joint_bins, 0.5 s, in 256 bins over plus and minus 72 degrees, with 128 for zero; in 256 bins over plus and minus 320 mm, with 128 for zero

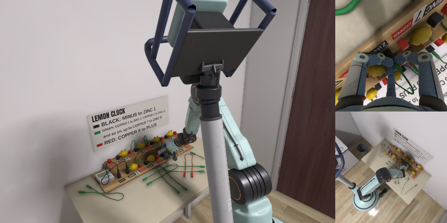R joints 21 29 114 110 35 -153, 560 -91 32, 69 28 -67, 54 41 73, 4, tips 0 -3 123, 11 10 131, -10 6 132. Torso joints 195. Base. Camera -300 563 697, 72 -60 -34, -65 -76 -4

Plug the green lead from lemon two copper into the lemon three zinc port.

128 124 129 125 127 132 28 128 124 128 137 133 133 119 133 133 128 128 128 128
